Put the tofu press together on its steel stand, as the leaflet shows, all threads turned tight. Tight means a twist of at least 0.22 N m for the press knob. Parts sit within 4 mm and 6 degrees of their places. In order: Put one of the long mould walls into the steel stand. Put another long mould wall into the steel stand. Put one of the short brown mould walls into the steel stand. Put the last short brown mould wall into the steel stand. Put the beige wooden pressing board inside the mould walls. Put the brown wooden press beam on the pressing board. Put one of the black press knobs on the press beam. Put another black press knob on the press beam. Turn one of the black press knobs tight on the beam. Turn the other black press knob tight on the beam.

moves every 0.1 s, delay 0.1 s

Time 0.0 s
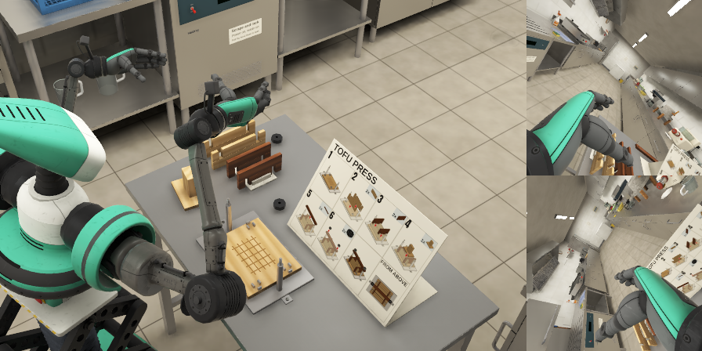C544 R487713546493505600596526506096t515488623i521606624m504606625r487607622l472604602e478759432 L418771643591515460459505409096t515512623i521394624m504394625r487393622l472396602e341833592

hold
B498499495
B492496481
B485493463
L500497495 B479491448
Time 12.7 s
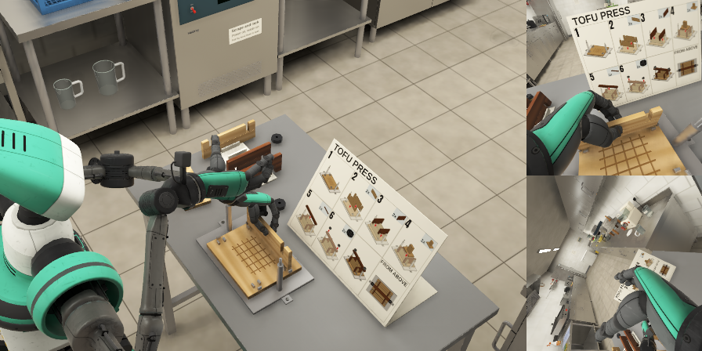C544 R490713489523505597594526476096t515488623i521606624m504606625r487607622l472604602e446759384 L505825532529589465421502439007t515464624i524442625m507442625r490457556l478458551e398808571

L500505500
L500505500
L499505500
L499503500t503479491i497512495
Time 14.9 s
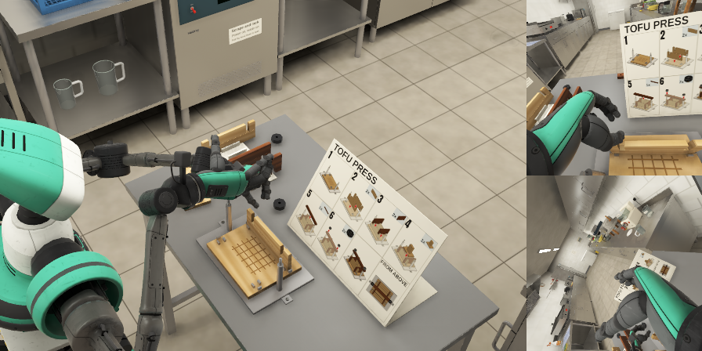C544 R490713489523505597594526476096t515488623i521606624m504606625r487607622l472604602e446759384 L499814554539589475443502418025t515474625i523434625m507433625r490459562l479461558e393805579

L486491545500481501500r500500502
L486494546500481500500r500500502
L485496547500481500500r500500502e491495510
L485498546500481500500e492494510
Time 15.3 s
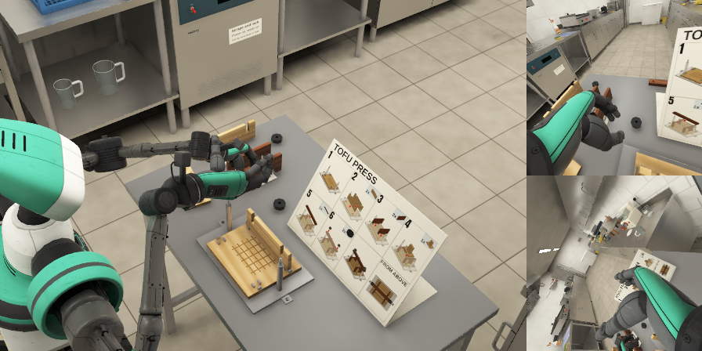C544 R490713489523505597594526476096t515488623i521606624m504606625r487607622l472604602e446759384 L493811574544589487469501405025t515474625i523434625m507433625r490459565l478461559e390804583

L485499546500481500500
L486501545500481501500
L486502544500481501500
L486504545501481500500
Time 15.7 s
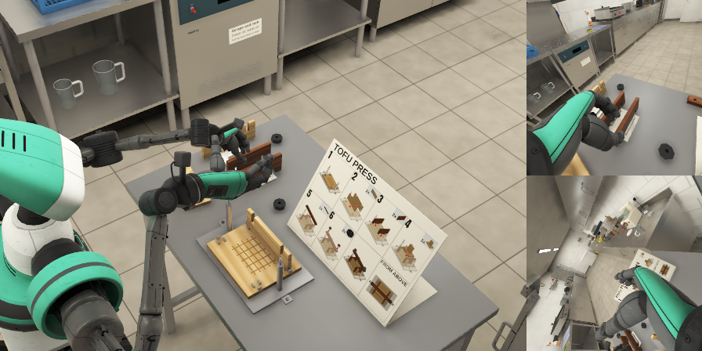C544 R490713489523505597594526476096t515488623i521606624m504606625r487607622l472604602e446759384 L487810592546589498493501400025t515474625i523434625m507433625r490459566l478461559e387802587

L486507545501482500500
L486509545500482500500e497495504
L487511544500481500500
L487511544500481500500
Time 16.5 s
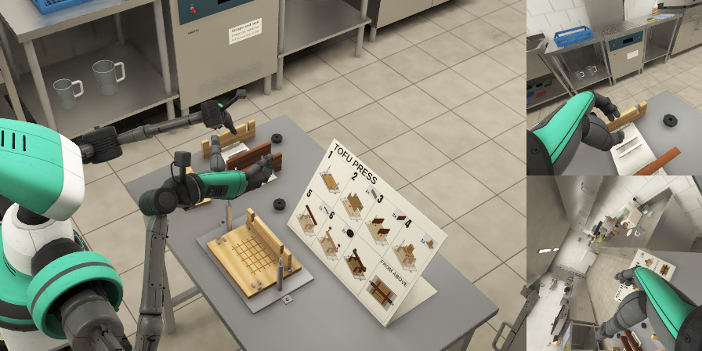C544 R490713489523505597594526476096t515488623i521606624m504606625r487607622l472604602e446759384 L475818633540589523548501413025t515474625i523434625m507433625r490459566l478461559e387799587

L496502513500494500500
hold
L499500500
hold
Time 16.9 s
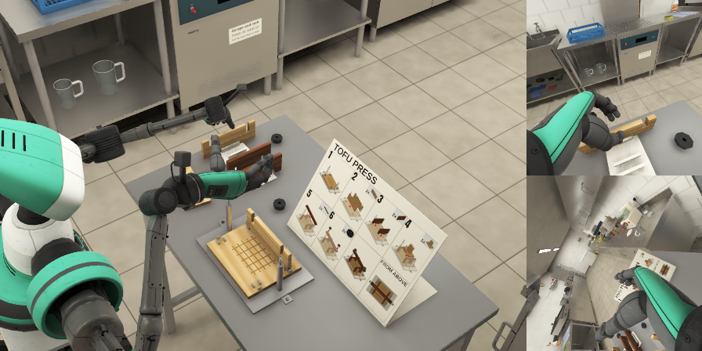C544 R490713489523505597594526476096t515488623i521606624m504606625r487607622l472604602e446759384 L473820639537589527557501418025t515474625i523434625m507433625r490459566l478461559e389798587

L500502500t500502500i500497500m499497500
L500509500t500503500i500496500m499496500
L500517500m500497500
L499520500
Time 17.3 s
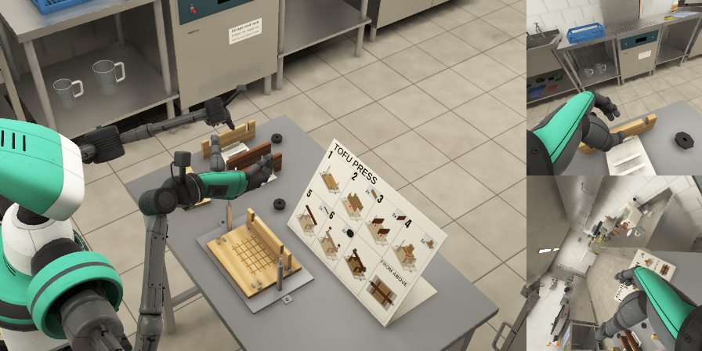C544 R490713489523505597594526476096t515488623i521606624m504606625r487607622l472604602e446759384 L473821639537589527557501418029t515475625i523431625m506431625r490459566l478461559e388799586

L499520500e496507501
L500516500e497505500
L500510500e498503500
L500504499
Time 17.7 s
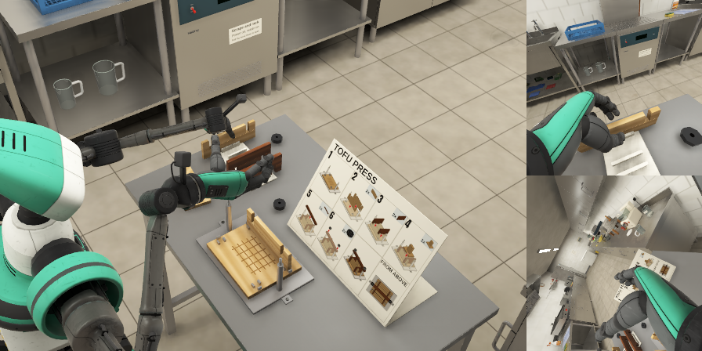C544 R490713489523505597594526476096t515488623i521606624m504606625r487607622l472604602e446759384 L473829640537589527557501418032t515476625i523430625m507430625r490459566l478461559e387802586

hold
L500500500
hold
Lt500495500i500503500m500502500
L500500500t500490500i500508500m500508500
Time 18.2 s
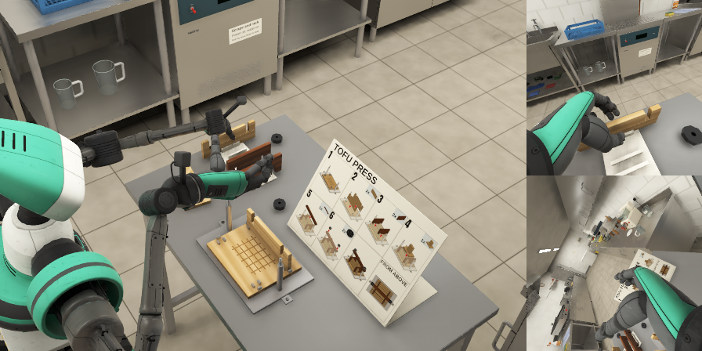C544 R490713489523505597594526476096t515488623i521606624m504606625r487607622l472604602e446759384 L473831640537589527557501418032t515476625i523430625m507430625r490459566l478461559e387802586

Lt500488500i500512500m500512500
Lt500495500i500511500m500511500
L500500500t500495500i500506500m500505500
Lt501493498i500503499m499502499
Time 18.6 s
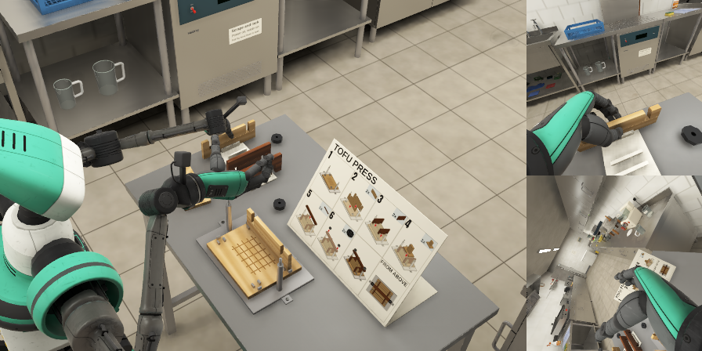C544 R490713489523505597594526476096t515488623i521606624m504606625r487607622l472604602e446759384 L473831640537589527557501418011t515466625i524440626m507441625r490459566l478461559e387802586

Lt502479492i499507497m499506496r500500498l501499498
Lt503472487i498511495m499511494r500500497
L500499500t503478490m500510494l501500497
L500492500t503478491i497513495m499512495r500500497l501500498
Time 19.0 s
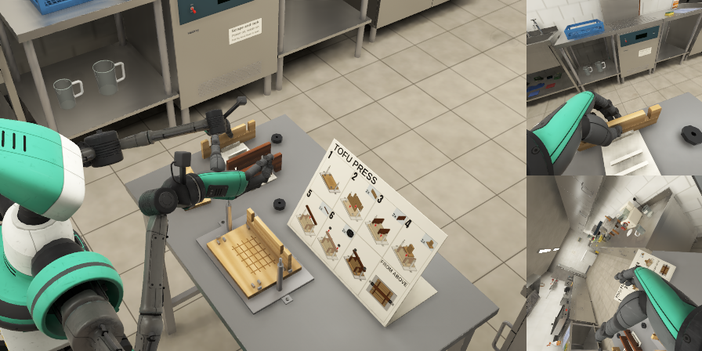C544 R490713489523505597594526476096t515488623i521606624m504606625r487607622l472604602e446759384 L473831640537589527557501418007t515463624i524441625m506441625r490459564l479460558e387802586

L500484499t503476490i497514495m499513494r500500497l500500498
L499475496501501499500t503474489m499513494l500500498
L497469491501503500500t503474489r500500497l500500498
L494467483500506500500t503476490i498513495m499512495l500499498
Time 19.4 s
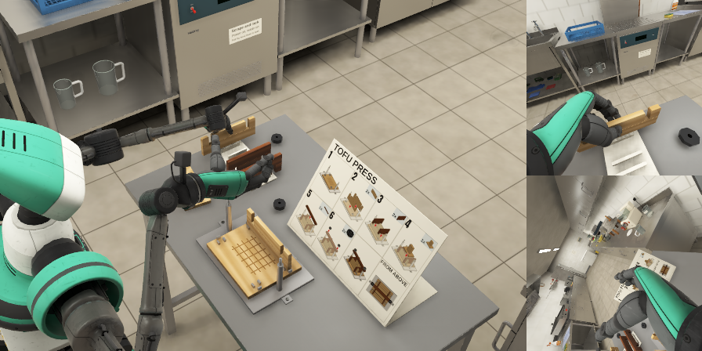C544 R490713489523505597594526476096t515488623i521606624m504606625r487607622l472604602e446759384 L473826639538589527556501417006t515463624i523442625m506442625r490460561l479460555e387800587

L492467475499509500500t503478491i499512495m499511495r500499497l500499498
L490471466500512500500t502479492l500499498
L488474459500514500500t502480493i498511496m500510496r500499498l500499498e482502511
L487476455500516500500t502481493i498510497m500509496
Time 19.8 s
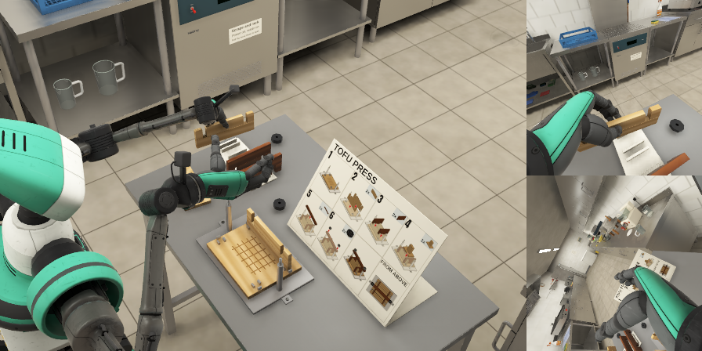C544 R490713489523505597594526476096t515488623i521606624m504606625r487607622l472604602e446759384 L470812629541588522546501411006t515463624i524442625m506442625r490459558l478459553e382800591

L486476454499516501500i498509497r499499499l500499499
L486477455499516501500t502483494i499509497m500508496
L487477455499516501500t502485495i499508497m500507497r499499499
L488477454500516500500t502487495i499507497r500499499e494490506
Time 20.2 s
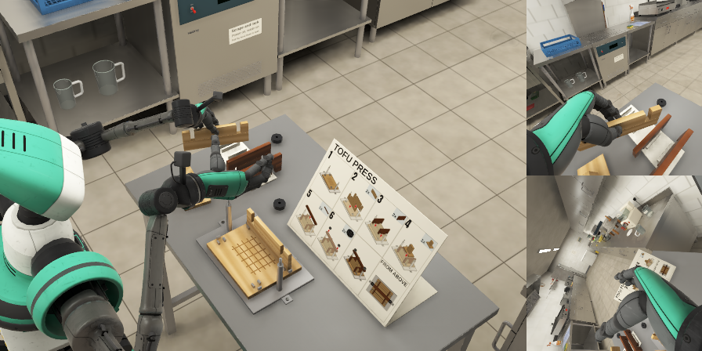C544 R490713489523505597594526476096t515488623i521606624m504606625r487607622l472604602e446759384 L465803611544589514527501404007t515463624i524442626m506442625r490458557l478458551e376801594

L489477454500516500500t501488496i498506498m499506498e492479510
L490479454499516500500e494476510
L492483453499517501500t502486496m499506497e498479506
L496489451499517501500t502485495i499507497m500507496e501478504
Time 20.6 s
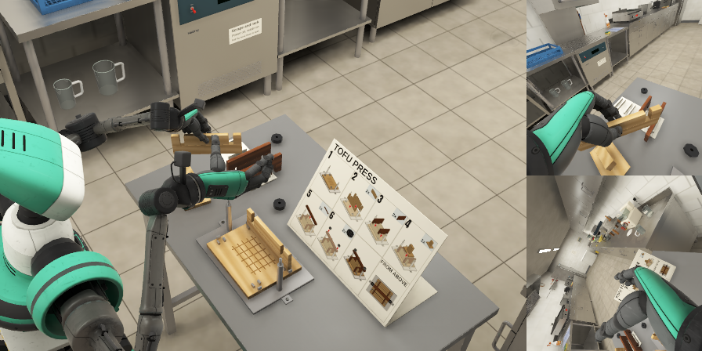C544 R490713489523505597594526476096t515488623i521606624m504606625r487607622l472604602e446759384 L460792589547588502501502400008t515464624i523442625m506441626r490457556l478458551e373795597

L500493450499516500500t502486495e502474503
L502498449499516500500m500506497e505473501
L504500449499516501500t502485494i499508497m500507497e507472499
L506502449499516501500t502482493i498509497m499509496e510473496
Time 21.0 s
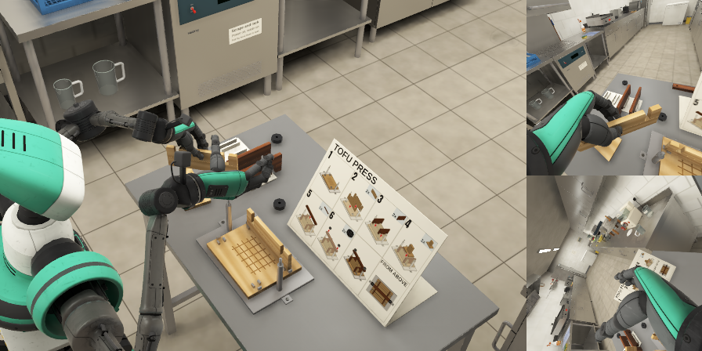C544 R490713489523505597594526476096t515488623i521606624m504606625r487607622l472604602e446759384 L459789568546589491478502402007t515464624i523442625m506441625r490457556l478458551e374784599

L508504451499516500500t502479492i498511496m499510495e513482493
L510510454499516500500t502478491i498512496m499511495
L514516459499516500500t503477491
L519523464500516500500
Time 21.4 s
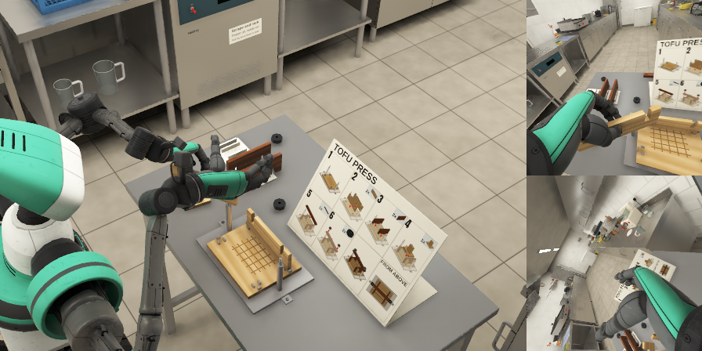C544 R490713489523505597594526476096t515488623i521606624m504606625r487607622l472604602e446759384 L462792547542589481456501410007t514463624i523442625m506442625r490457556l478458551e380778596

L523528469500516500500t503478491
L525533472499516500500t503479492i498511496m500510495
L526535473499515499500t502481493i498510496m500509496
L526535474500515499500t502482493i498509496
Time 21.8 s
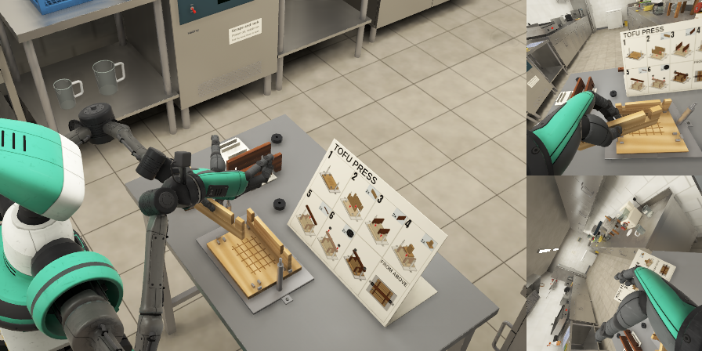C544 R490713489523505597594526476096t515488623i521606624m504606625r487607622l472604602e446759384 L471804532535589472436501423007t515463624i524442625m506442625r490457556l478458551e387784591

L525533475500515500500m499508496
L521528479499512500500t502483494i498508497
L517521484499509499500t502482494i498509497m499509496
L511514490500506499500t503481493i498510497
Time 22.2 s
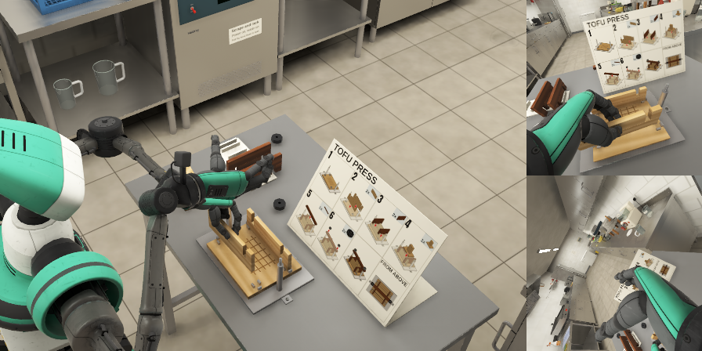C544 R490713489523505597594526476096t515488623i521606624m504606625r487607622l472604602e446759384 L481818521528589465422500438007t515464624i523442625m507441625r490457556l478458551e392791586

L506507495500503499500t503480492i499511496
Lt502481493i499510496
Lt502482493
Lt502483494i498509497
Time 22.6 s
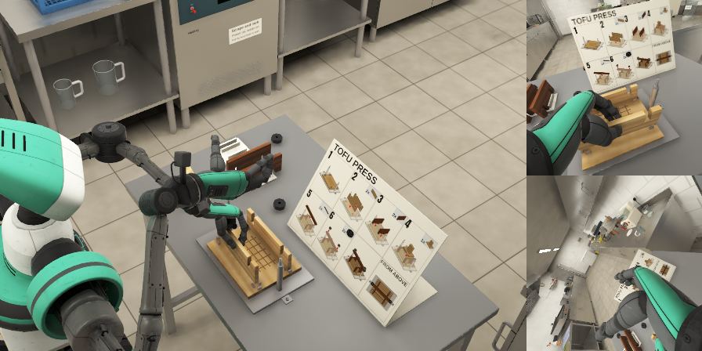C544 R490713489523505597594526476096t515488623i521606624m504606625r487607622l472604602e446759384 L484822518527589463418501443007t515463624i524442625m506441625r490457556l478458551e393793584

Lm499508496
L500500500t502484494
L501504499501498501500
L502507499502497501500i498509497
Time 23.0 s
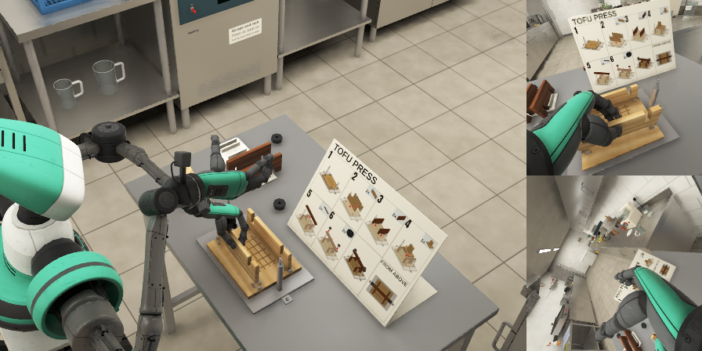C544 R490713489523505597594526476096t515488623i521606624m504606625r487607622l472604602e446759384 L484822518527589463418501442007t515464624i523442625m506441625r490457556l478458551e393793584

L501506499
L500504499
L499504500
L500505500
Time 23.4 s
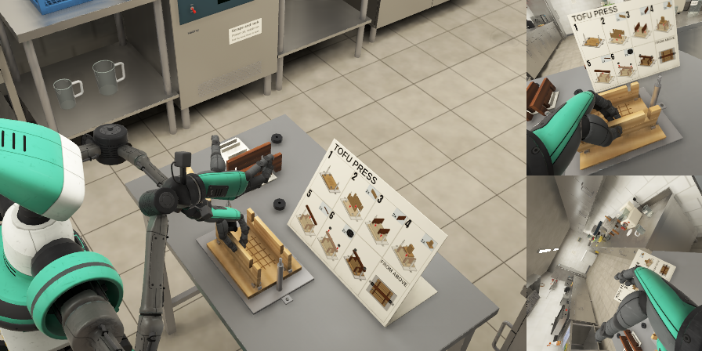C544 R490713489523505597594526476096t515488623i521606624m504606625r487607622l472604602e446759384 L485825518527590465420501440007t515464624i523442626m506442625r490457556l478458551e394794582

L500505500
L500504500
L499505500
L499506500
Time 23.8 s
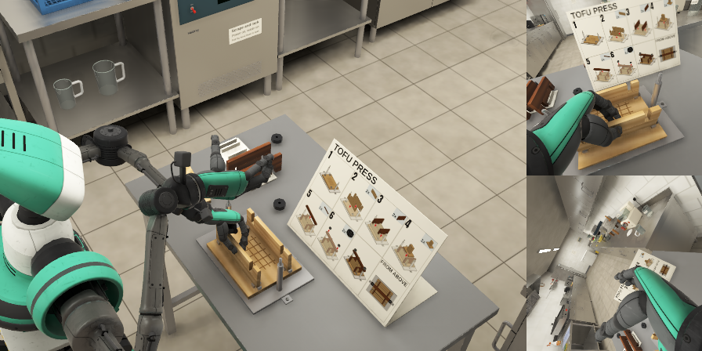C544 R490713489523505597594526476096t515488623i521606624m504606625r487607622l472604602e446759384 L485827518527590465420501440007t515464624i523442626m506442625r490457556l478458551e394795582

hold
Lt502482494i499510496
Lt502481493m500509496
hold
Li498510496
L501501499
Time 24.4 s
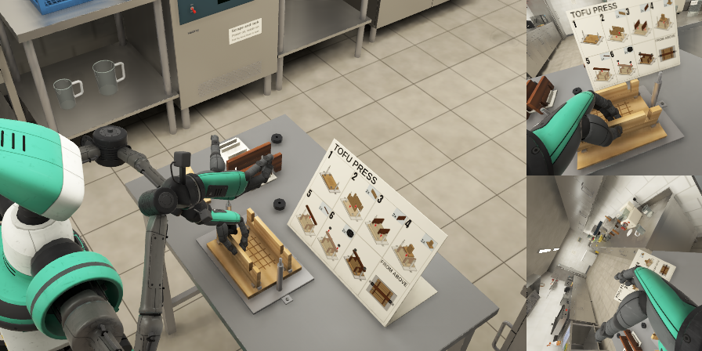C544 R490713489523505597594526476096t515488623i521606624m504606625r487607622l472604602e446759384 L485827518528590465420502440007t515464624i524442625m507442624r490457556l478458551e394796582

L501499498
L501500499
L501501499
L500503499
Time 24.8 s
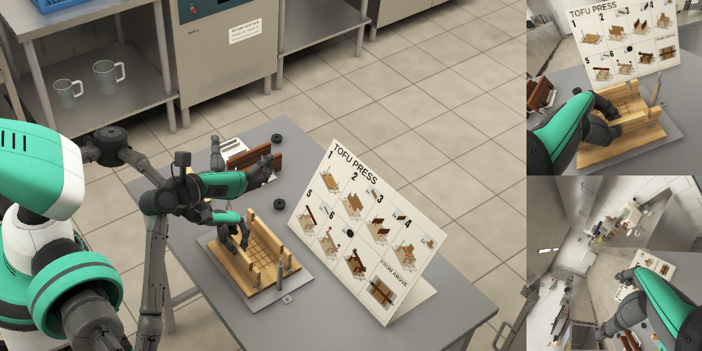C544 R490713489523505597594526476096t515488623i521606624m504606625r487607622l472604602e446759384 L485827518527590465420501440007t515464624i523442625m507442625r490457556l478458551e394796582

L500503499
hold
hold
Lt501490497i499505498m500505498
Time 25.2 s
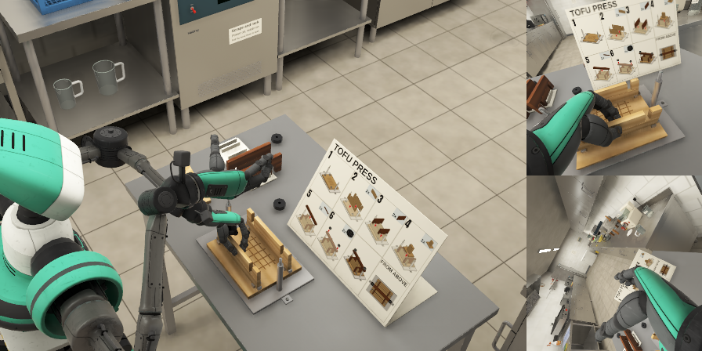C544 R490713489523505597594526476096t515488623i521606624m504606625r487607622l472604602e446759384 L485828518527590465420501440007t514464624i523442625m507442625r490457556l478458551e394796582

Lt500499500i500500501m500501500
L500500498t500501500i500499500m500499500
L500499498t500501500i500499500m500498500
L500494499t500502499i500498499m500498499e502493501
L500487501500501500500t500502500i500497500m500497500
L500481504501502501500t501507500i500493500m500494500r500501504l501502502
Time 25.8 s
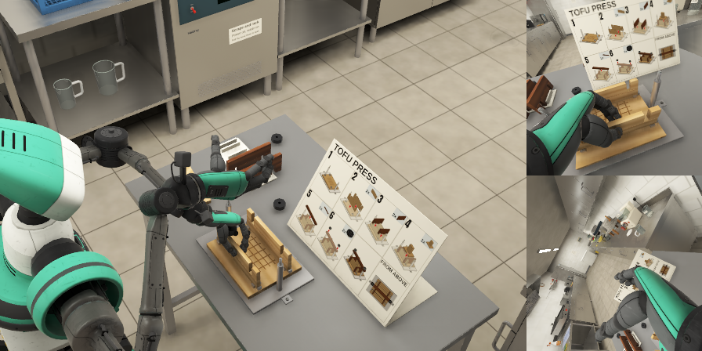C544 R490713489523505597594526476096t515488623i521606624m504606625r487607622l472604602e446759384 L485827517527590465420501440011t514466624i523440625m507439625r490457556l478458551e394795582

L501477507503504501500l500501503
L503477512505507502500r500503504l501502506
L504479518506509502500r500501505l500501504
L505484523507512503500r500501505
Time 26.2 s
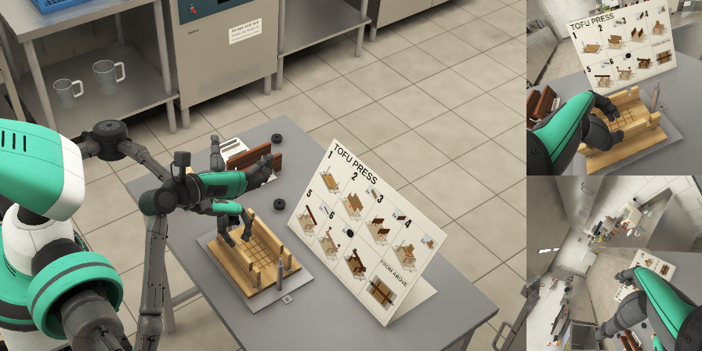C544 R490713489523505597594526476096t515488623i521606624m504606625r487607622l472604602e446759384 L486819520524592468416502445024t515473624i523434625m507434625r490459560l478460554e394790583

L505488525509514504500r500500504l500500502
L505491527509515504500i501500500m499500501
L505491526509515503500r500500502
L505491526509515503500l501500501
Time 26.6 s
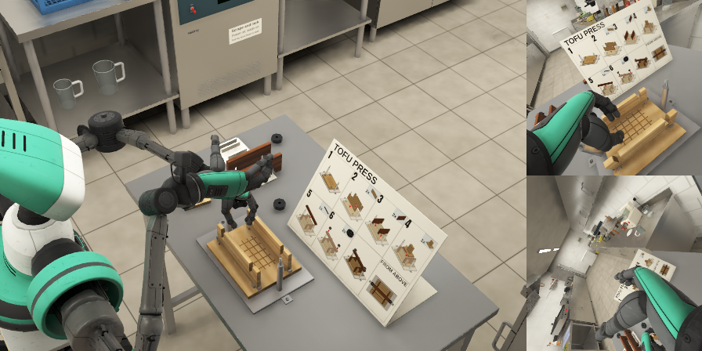C544 R490713489523505597594526476096t515488623i521606624m504606625r487607622l472604602e446759384 L487813531513596475407503463025t515473624i523433625m507433625r490460565l478460558e392785586

L505491526510515503500e497487503
L505493526510515503500
L505494526510514502500l500501501
L505497526509514501500
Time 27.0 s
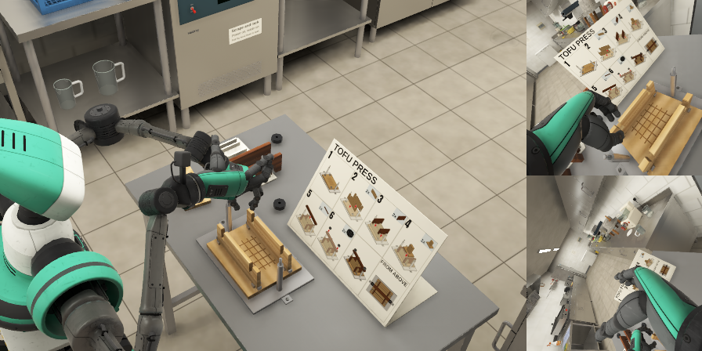C544 R490713489523505597594526476096t515488623i521606624m504606625r487607622l472604602e446759384 L489810543504599487401502485025t515473624i524433625m506433626r490460566l479460559e391780588

L505498527510515500500
L504500527510515499500
L503501527510515498500
L504501528510515498500
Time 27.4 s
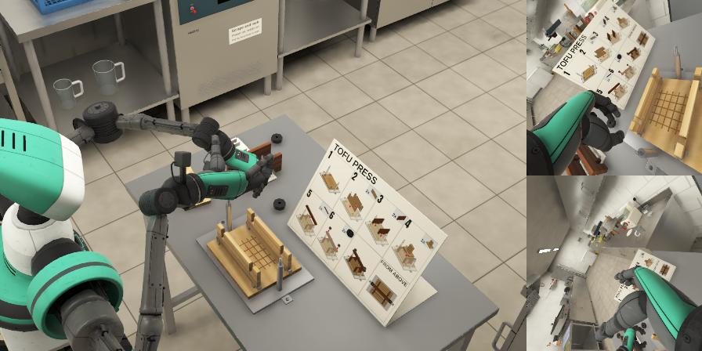C544 R490713489523505597594526476096t515488623i521606624m504606625r487607622l472604602e446759384 L491809555502600501400502507025t515473624i524433625m506433626r490460566l479461560e390779589

L504501528510515498500
L504502527510515498500
L503503527510515498500
L503504527510514497500
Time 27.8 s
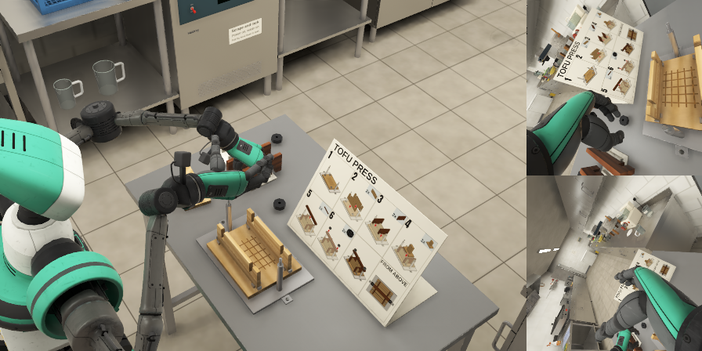C544 R490713489523505597594526476096t515488623i521606624m504606625r487607622l472604602e446759384 L493810567506599515404502529025t515473624i524433625m506433626r490460566l478461560e388780590

L503505526510514496500
L503508526509515495500
L503510526508515494500e492505506
L502511527508514494500
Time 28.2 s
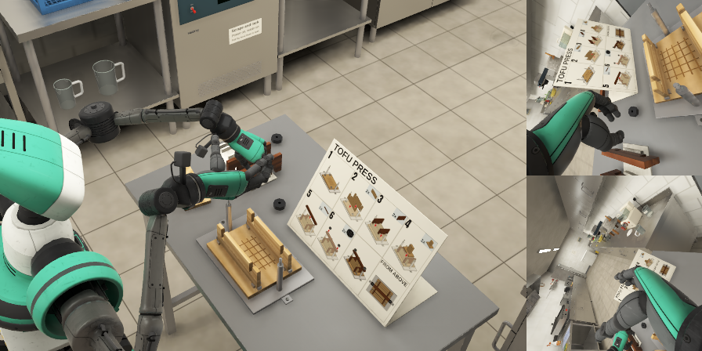C544 R490713489523505597594526476096t515488623i521606624m504606625r487607622l472604602e446759384 L495812579516595526413501549025t515473624i524433625m506433626r490460566l478461560e386782591

L502510526508515494500
L502510526508515493500
L502511526508515493500
L503511525508514494500
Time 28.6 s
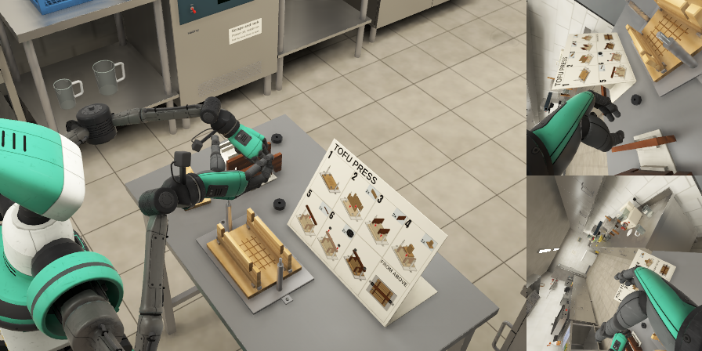C544 R490713489523505597594526476096t515488623i521606624m504606625r487607622l472604602e446759384 L497816590531590532426502567025t515473624i524433625m506433626r490460566l478461560e383785593

L502510523507513494500
L502508519506511495500
L501506515505508496500
L501503507
